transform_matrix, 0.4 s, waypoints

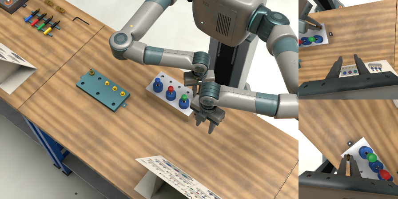R 385 95 90, 0 1 -100, 68 -74 0, 12. L 553 242 212, 0 0 -100, 0 100 0, 48. Base. Camera 1227 569 1701, -37 -34 -86, -62 78 -4
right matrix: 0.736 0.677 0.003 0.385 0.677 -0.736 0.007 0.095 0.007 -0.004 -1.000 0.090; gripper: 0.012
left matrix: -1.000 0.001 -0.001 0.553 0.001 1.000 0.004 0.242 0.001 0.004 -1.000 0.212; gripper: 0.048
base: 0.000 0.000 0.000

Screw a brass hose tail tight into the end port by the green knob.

right matrix: 0.949 -0.314 0.000 0.382 -0.314 -0.949 -0.004 0.093 0.001 0.004 -1.000 0.090; gripper: 0.007
left matrix: -1.000 0.001 0.000 0.552 0.001 1.000 0.006 0.241 0.000 0.006 -1.000 0.213
